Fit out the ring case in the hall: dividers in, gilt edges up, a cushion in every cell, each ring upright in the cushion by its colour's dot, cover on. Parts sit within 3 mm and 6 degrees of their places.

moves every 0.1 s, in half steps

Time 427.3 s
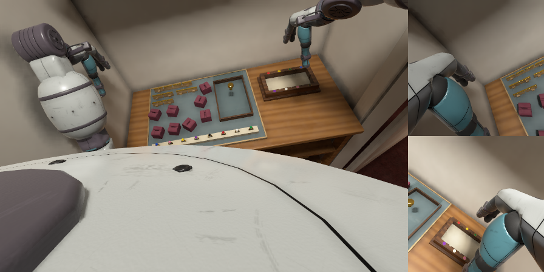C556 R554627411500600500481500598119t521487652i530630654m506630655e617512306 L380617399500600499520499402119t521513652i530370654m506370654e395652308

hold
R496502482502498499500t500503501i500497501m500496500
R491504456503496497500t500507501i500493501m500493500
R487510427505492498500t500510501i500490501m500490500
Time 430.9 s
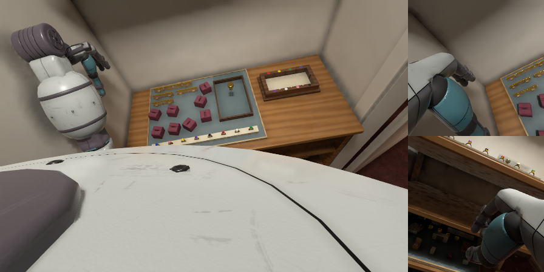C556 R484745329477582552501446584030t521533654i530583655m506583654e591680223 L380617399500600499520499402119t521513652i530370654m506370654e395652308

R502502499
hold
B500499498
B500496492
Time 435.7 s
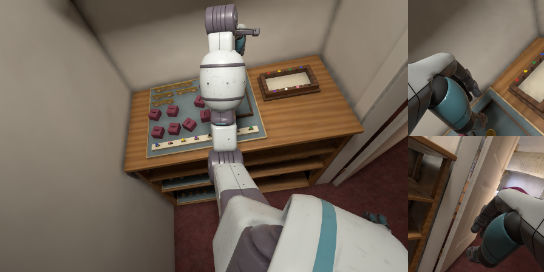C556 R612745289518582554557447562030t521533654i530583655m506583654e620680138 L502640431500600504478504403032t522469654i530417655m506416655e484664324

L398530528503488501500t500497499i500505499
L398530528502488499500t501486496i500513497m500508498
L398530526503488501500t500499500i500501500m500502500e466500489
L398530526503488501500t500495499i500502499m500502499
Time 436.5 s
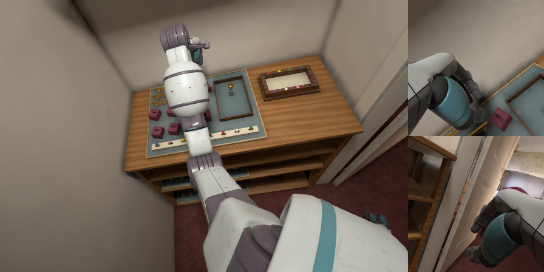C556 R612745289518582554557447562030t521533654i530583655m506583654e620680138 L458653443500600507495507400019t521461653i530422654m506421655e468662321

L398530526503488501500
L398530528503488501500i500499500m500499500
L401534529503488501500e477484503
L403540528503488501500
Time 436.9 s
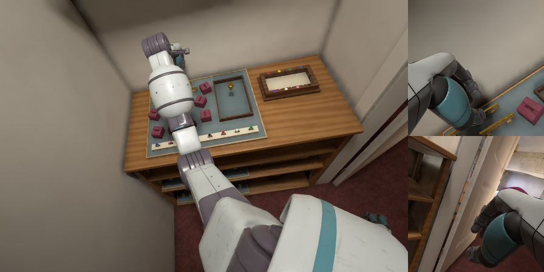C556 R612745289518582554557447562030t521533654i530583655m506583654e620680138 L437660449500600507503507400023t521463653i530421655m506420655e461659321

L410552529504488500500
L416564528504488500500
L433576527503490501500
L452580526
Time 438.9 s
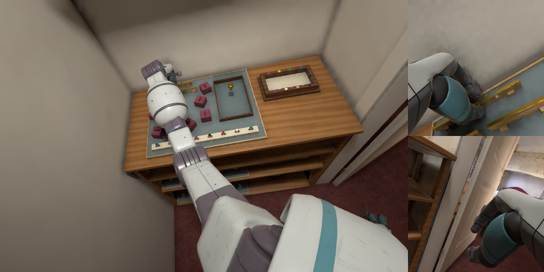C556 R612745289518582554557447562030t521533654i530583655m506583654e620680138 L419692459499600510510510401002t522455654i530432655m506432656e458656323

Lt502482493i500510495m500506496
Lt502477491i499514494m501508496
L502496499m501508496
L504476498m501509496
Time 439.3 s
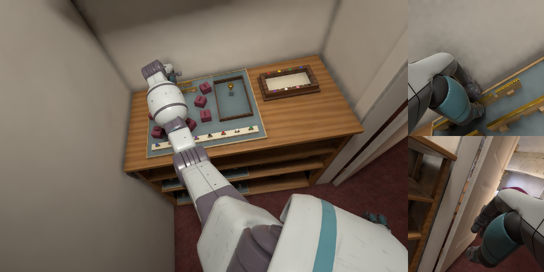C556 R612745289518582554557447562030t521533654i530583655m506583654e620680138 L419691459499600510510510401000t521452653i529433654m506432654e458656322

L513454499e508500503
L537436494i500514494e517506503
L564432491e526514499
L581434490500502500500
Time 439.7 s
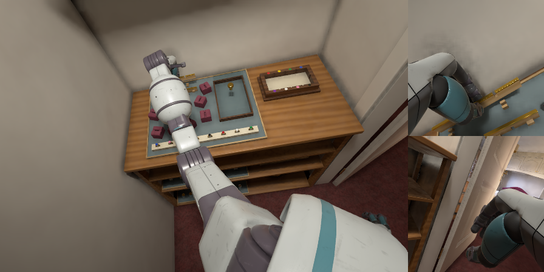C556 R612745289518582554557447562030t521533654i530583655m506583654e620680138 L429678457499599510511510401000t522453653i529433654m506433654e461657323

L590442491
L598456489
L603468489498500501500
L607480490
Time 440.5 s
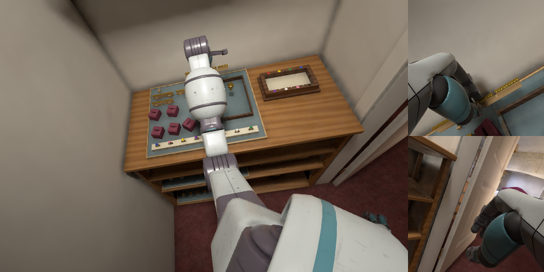C556 R612745289518582554557447562030t521533654i530583655m506583654e620680138 L472668452498599510509510401000t522453653i529433654m506433654e480666320

L608500487
L608500487500502500500
L608500487
L608500487
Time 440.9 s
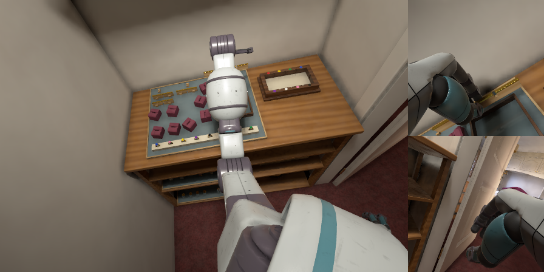C556 R612745289518582554557447562030t521533654i530583655m506583654e620680138 L495668449498599510509510401000t522453653i529433654m506433654e491670318

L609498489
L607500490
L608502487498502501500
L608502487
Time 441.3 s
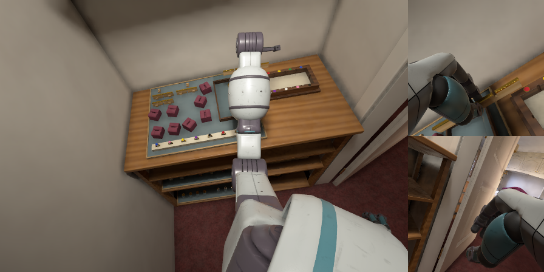C556 R612745289518582554557447562030t521533654i530583655m506583654e620680138 L518669447497599510508510401000t522453653i529433654m506433654e503671317

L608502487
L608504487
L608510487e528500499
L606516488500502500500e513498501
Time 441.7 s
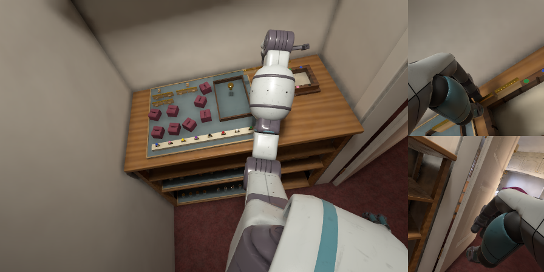C556 R612745289518582554557447562030t521533654i530583655m506583654e620680138 L541670444497599510508510401000t522453653i529433654m506433654e513671317

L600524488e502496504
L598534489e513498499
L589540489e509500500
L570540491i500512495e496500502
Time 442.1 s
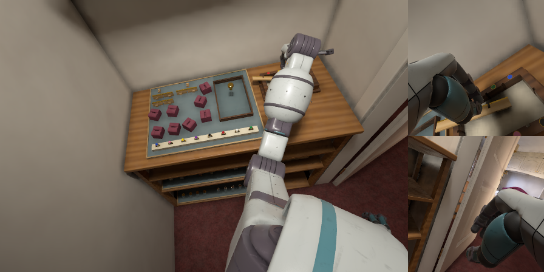C556 R612745289518582554557447562030t521533654i530583655m506583654e620680138 L561677442496599510507510401000t521448651i529435653m507438652e515671317

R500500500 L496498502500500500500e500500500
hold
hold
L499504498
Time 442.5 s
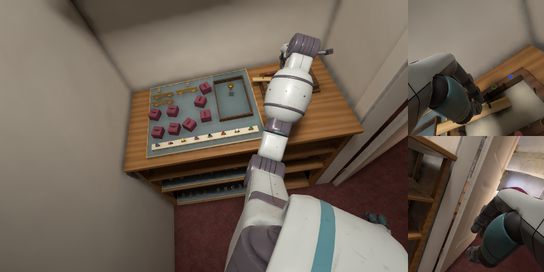C556 R611745289518582554557447562030t521533654i530583655m506583654e620680138 L559676442497599509507510401000t521448651i530436653m507438652e516671317

L500500500
hold
L482500504499500503500t502489496i499507497m500499500
L458502508496500506500t501506500i500492500m499489501
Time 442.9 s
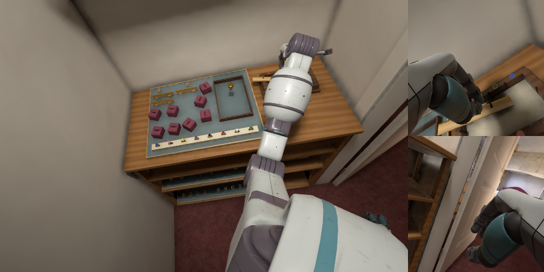C556 R612745289518582554557447562030t521533654i530583655m506583654e620680138 L556676442495599509507509401000t521448651i530435653m507437652e515671317

L432502515491502510500t500522502i500480502m499482502
L416504518490502513500t500526502i500483501m499477502
L407508517490502513500i500483501m500482501
L411518511489502514500
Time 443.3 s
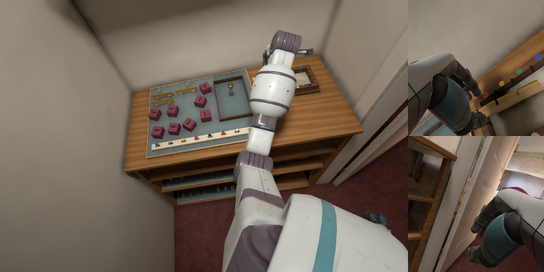C556 R612745289518582554557447562030t521533654i530583655m506583654e620680138 L538678445486599502505503400039t521472653i530414655m506412654e506669321

L427518504490500513500
L450518500493500510500
L473514499
hold
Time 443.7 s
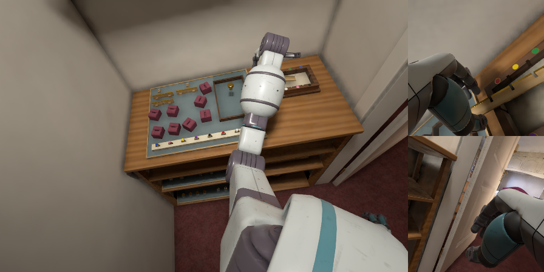C556 R612745289518582554557447562030t521533654i530583655m506583654e620680138 L529681445481598498505499400043t521474653i530410655m506410654e500668322

hold
hold
hold
L497512499503500501500
L495524498505500502500
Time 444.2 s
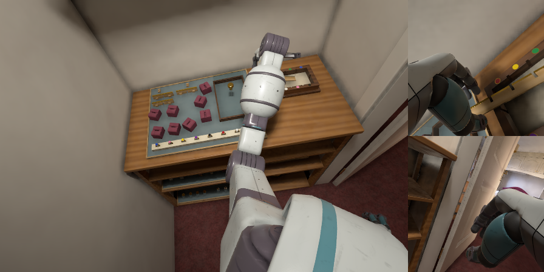C556 R612745289518582554557447562030t521533654i530583655m506583654e620680138 L529681445480598499504500400043t521474653i530410655m506410654e500668321

L494530496
L495524498
hold
L498506501
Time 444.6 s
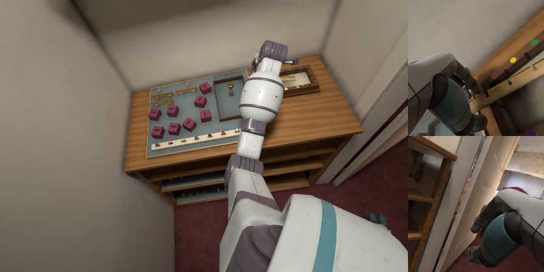C556 R612745289518582554557447562030t521533654i530583655m506583654e620680138 L527686445480598500505501400043t521474653i530410655m506410654e499670319

hold
hold
L500500500502502499500t500498500i500502500m500501500
Lt500494500i500505500m500505500
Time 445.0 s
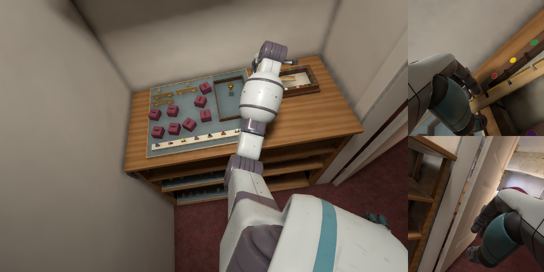C556 R612745289518582554557447562030t521533654i530583655m506583654e620680138 L527687445480598501504502400042t521473653i530412655m506411654e498671318

Li500505500
Li500505500m500505500
Lt500497500i500505500m500505500
Lt500497500i500505500
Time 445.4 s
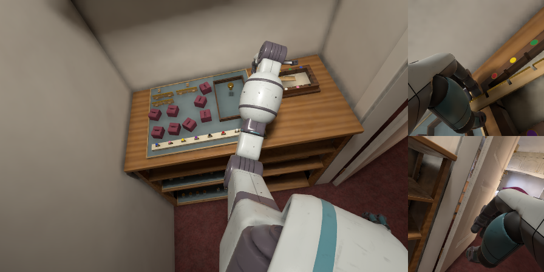C556 R612745289518582554557447562030t521533654i530583655m506583654e620680138 L527686445480598501504502400029t522468653i530418655m506417654e498671318

Lt500497500i500505500m500505500
Lt500496500i500505500m500505500
Lt500501500i500501500m500505500
Lt500498500i500503499m500500499
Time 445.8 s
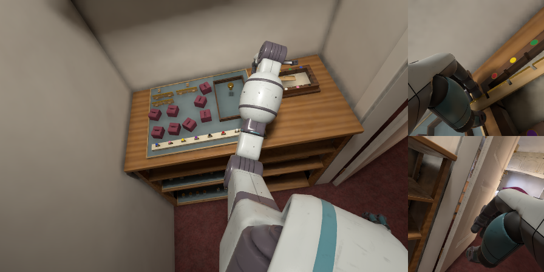C556 R612745289518582554557447562030t521533654i530583655m506583654e620680138 L527686445480598501504502400026t522468653i530421655m506422655e498671318

Lt500492498i499506498m500500499
Lt501486497i499508498m500502499
Lt501485496i500509497m500504499
Lm500505499
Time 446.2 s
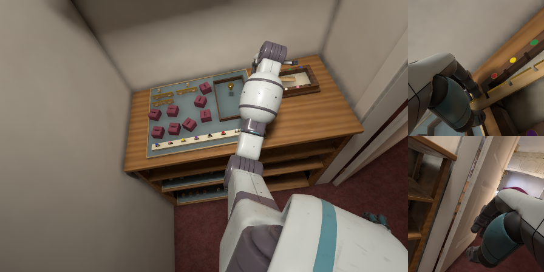C556 R612745289518582554557447562030t521533654i530583655m506583654e620680138 L527687445480598501504502400023t521465653i530422655m506421654e498671318

L500496500502498499500i500510497
L499480498501496497500
L496460495501494493500
L491438489502486486500
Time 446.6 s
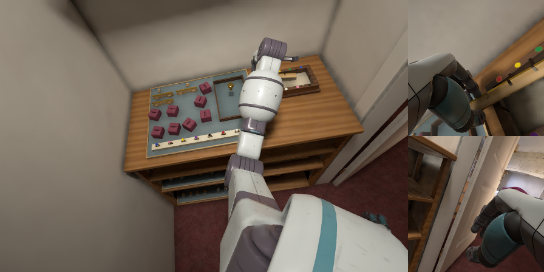C556 R612745289518582554557447562030t521533654i530583655m506583654e620680138 L527681445484599502507503400023t521465653i530422654m506421654e499670319

L486428482504478481500
L482432475505474478500
L479444468504470481500
L477462462501468488500
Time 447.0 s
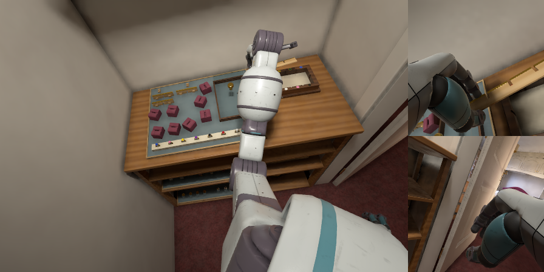C556 R612745289518582554557447562030t521533654i530583655m506583654e620680138 L524668439498600504528505404023t521465653i530422654m506421654e502672317

L475474459500464496500
L472486451498462501500
L469492446498462501500
L467496445498464501500
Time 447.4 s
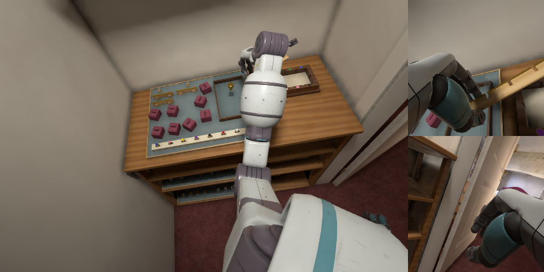C556 R612745289518582554557447562030t521533654i530583655m506583654e620680138 L517665428499600504552504415023t521465653i530422654m506421654e505675313

L467500445498464501500e503514477
L468504444496462502500e502514479
L467502445496462502500
L467502445498462501500
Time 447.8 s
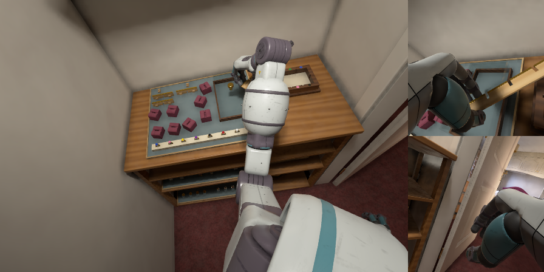C556 R612745289518582554557447562030t521533654i530583655m506583654e620680138 L510665416498600504573504432023t521465653i530422654m506421654e506678308

L467500445499462503500
L468502444497462503500
L469502446496462502500e527508482
L467502447498464501500e559508476
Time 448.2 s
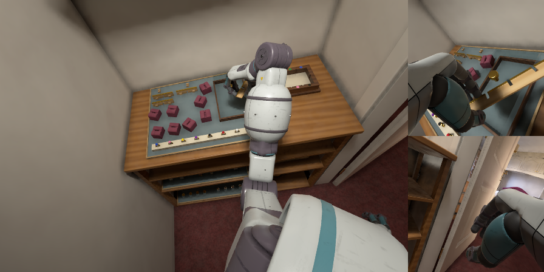C556 R612745289518582554557447562030t521533654i530583655m506583654e620680138 L503665405497600503589504454023t521465653i530422654m506421654e509681303

L467502447498464501500e582506472
L468502444496462502500e584500473
L468500444496462502500e580496478
L469502446499462503500e572494479
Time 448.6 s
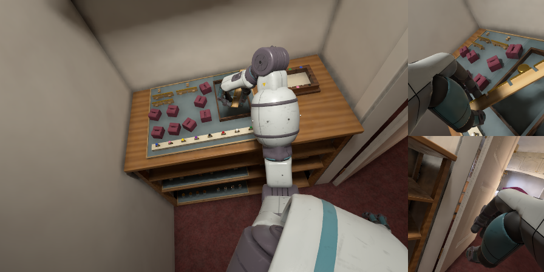C556 R612745289518582554557447562030t521533654i530583655m506583654e620680138 L497665393498600502598503479023t521465653i530422654m506421654e526681297

L467506447497462503500e564492482
L470508452497462503500e557490486
L472514458497464503500e545492489
L473530464499474503500e520504480
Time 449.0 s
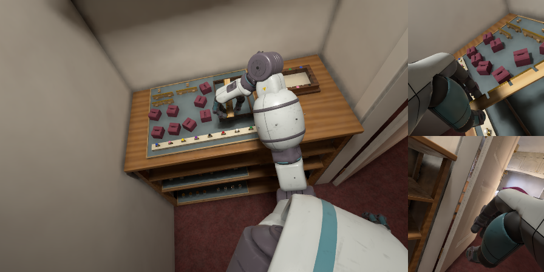C556 R612745289518582554557447562030t521533654i530583655m506583654e620680138 L490667383497600500600503505023t521465653i530422654m506421654e539680293

L474542470498484501500e494514472
L478544479498492501500e478518470
L484538489e472518477
L494524496e481512487
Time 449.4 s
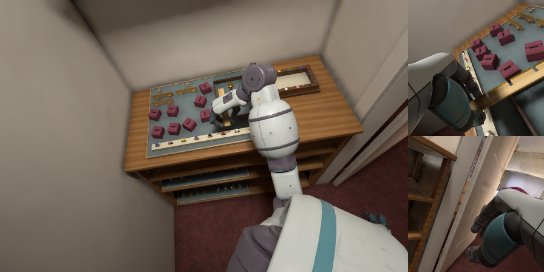C556 R611745289518582554557447562030t521533654i530583655m506583654e620680138 L486676379496600499599504510023t521465653i530422654m506421654e535683288

hold
hold
hold
L498502501
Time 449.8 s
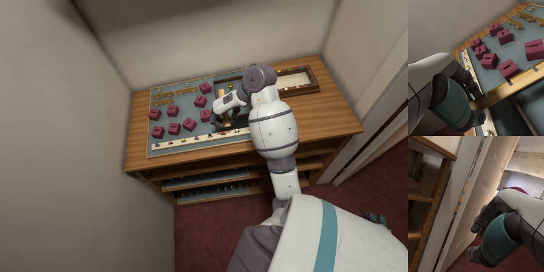C556 R612745289518582554557447562030t521533654i530583655m506583654e620680138 L486676379496600499599504510023t521465653i530422654m506421654e535684287

L499506503
L497508503501500502500e489504496
L499510503e485506496
L499510503e487506495
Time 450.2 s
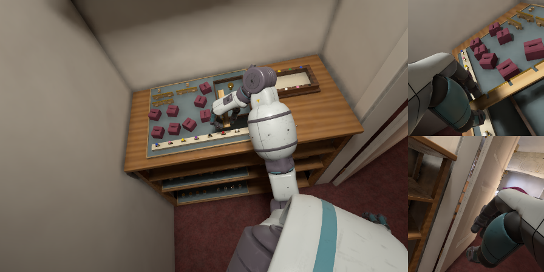C556 R612745289518582554557447562030t521533654i530583655m506583654e620680138 L486678380495600500599505510023t521465653i530422654m506421654e533684286

L499510503e491504495
L500510500e493504494
L500508500e496504495
L500504500e498502496
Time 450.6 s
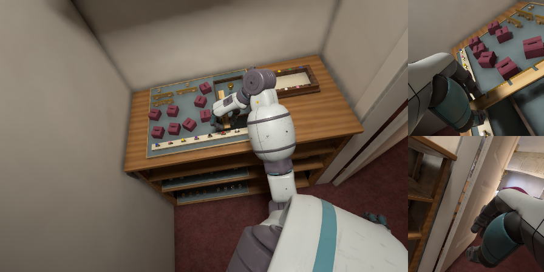C556 R612745289518582554557447562030t521533654i530583655m506583654e620680138 L486680380495600500599505510023t521465653i530422654m506421654e531685286

Lt502486497m500505498e499500498
hold
hold
L500500500500498500500t501492499i500505499m500503499
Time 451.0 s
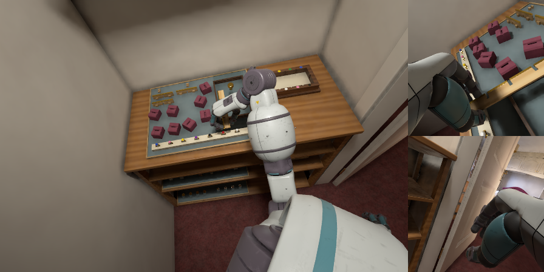C556 R612745289518582554557447562030t521533654i530583655m506583654e620680138 L486680380495600500599505510023t521465653i530422654m505422654e531685285

Lt500499500i500501500m500501500
L500500500500500500500t500500499i500499500m500499500
Lt500500499m500499500
Lt500500499i500499500m500498500
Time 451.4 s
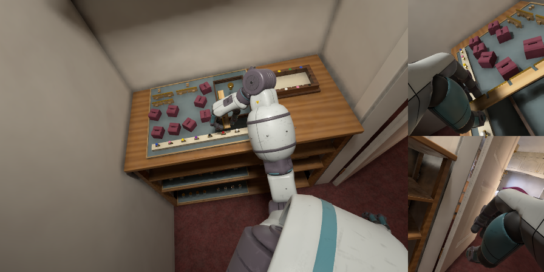C556 R612745289518582554557447562030t521533654i530583655m506583654e620680138 L486680380495600500599505511026t521467653i530421655m505420655e531685286

Lt500501500i500499500
Lt500504500i500495500m500496500
L500498500t500505501i500493500m500494500
L498482501504502498500t500503501i500495500
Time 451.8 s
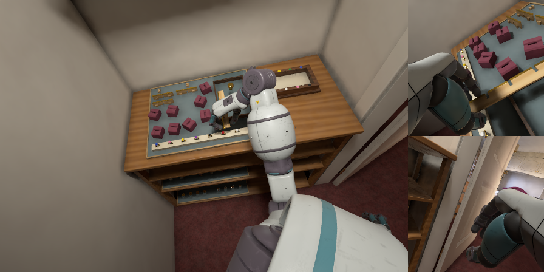C556 R612745289518582554557447562030t521533654i530583655m506583654e620680138 L486679380495600500599505511036t521471653i530415655m505415655e531685286

L496464502506502495500t501500500e513492514
L495460502514502492500e505494511
L494468505523502488500t500499500e484504498
L488480503528504485500e467514484
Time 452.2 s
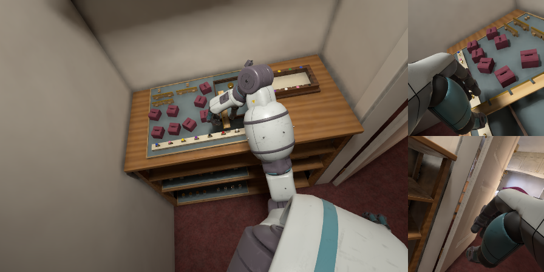C556 R612745289518582554557447562030t521533654i530583655m506583654e620680138 L485672382503599513600496509036t521471653i530414655m505413655e531685287

L487486501528506485500e463518475
L487492501528508485500e459522466
L489494500529506487500e454522461
L489498500529506487500e454522455
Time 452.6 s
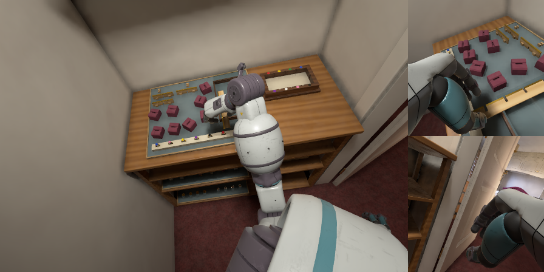C556 R612745289518582554557447562030t521533654i530583655m506583654e620680138 L483670383513594533599485502036t521471653i530414655m505413655e522689281

L487502501528506485500e454520450
L485504500528508483500e452518447
L484506498528508483500e455518443
L485508500527508482500e471514445
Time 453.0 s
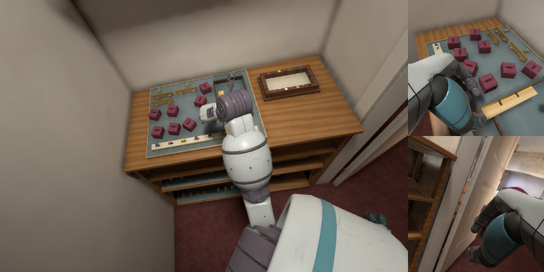C556 R612745289518582554557447562030t521533654i530583655m506583654e620680138 L481671384526583549596475493036t521471653i530414655m505413655e512693270

L483510501526506480500e472512447
L483512501523506479500e459510448
L481516502520508476500e447508449
L480514504516510473500e443504460
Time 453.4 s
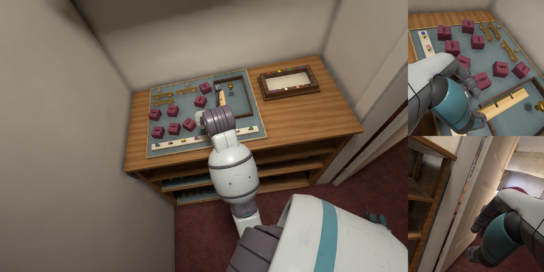C556 R612745289518582554557447562030t521533654i530583655m506583654e620680138 L478672385541569559590461482036t521470653i530414655m505413655e504695260

L480516504511510471500e439502470
L483516505504510470500e434498484
L483514505498512470500e430494494
L484512507493512470500e425490505
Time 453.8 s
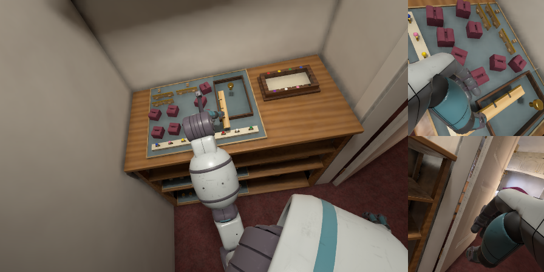C556 R612745289518582554557447562030t521533654i530583655m506583654e620680138 L475675386559557556579443475036t521470653i530414655m505413655e490694256

L485514507488512473500e422488513
L487512506484512474500e421484520
L487510506482512475500e420480522
L490508507480512476500e426478526
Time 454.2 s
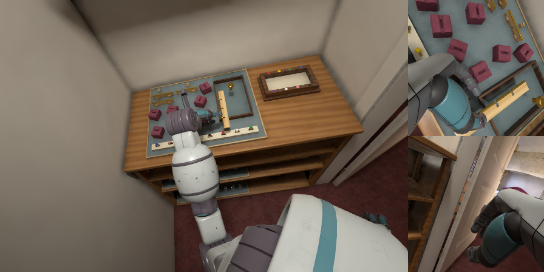C556 R612745289518582554557447562030t521533654i530583655m506583654e620680138 L474677387574550545564427476036t521470653i530414655m505413655e474691259

L492506508479512477500e443480534
L492506508478512479500e446478535
L492506508478512479500e438474532
L492506506478512479500e432468528
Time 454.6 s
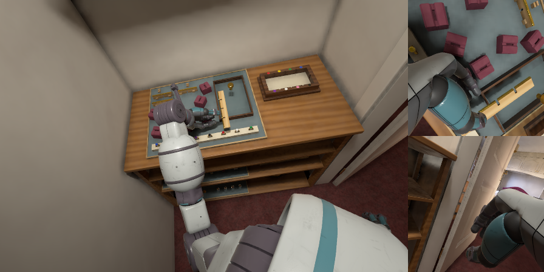C556 R612745289518582554557447562030t521533654i530583655m506583654e620680138 L473677388585543531550415484036t521470653i530414655m505413655e462686266

L494506505476512480500e432466528
L494504507476512480500e434464529
L496506506476512480500e438462528
L496506506476512480500e441460530
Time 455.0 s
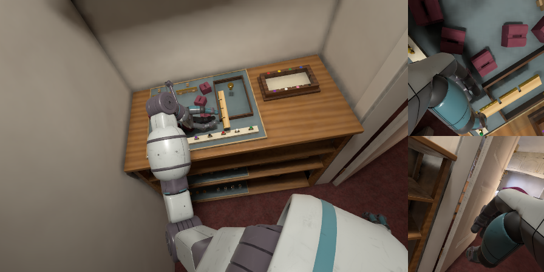C556 R612745289518582554557447562030t521533654i530583655m506583654e620680138 L473678388592534517535406496036t521470653i530414655m505413655e449679272

L498508505476512480500e448462530
L502512505485508487500e461474515
L511516504e476486500
L509512500
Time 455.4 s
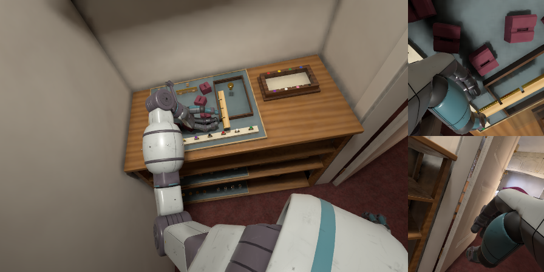C556 R611745289518582554557447562030t521533654i530583655m506583654e620680138 L474680389596528510528404503036t521470653i530414655m505413655e440674275

hold
L500502500
hold
hold
